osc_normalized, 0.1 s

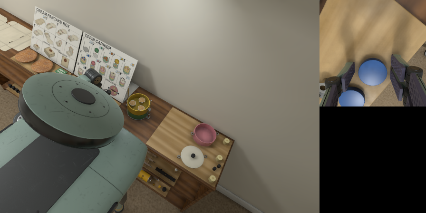R 467 312 27, 0 0 -100, -82 -57 0, 58. Base. Camera -34 -275 1037, 57 21 -79, 52 -84 15

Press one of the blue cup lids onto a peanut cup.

[0.000, 0.000, 0.000, 0.000, 0.000, 0.000, 0.38, 0.000, 0.000, 0.000]
